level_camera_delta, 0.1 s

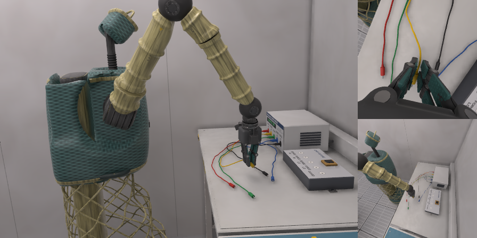R 265 508 1313, 1 99 14, 98 -4 20, 11. Base. Camera 1441, -1 24 97, 100 5 0

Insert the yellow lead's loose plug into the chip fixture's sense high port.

R512472520517523498489 B500500500
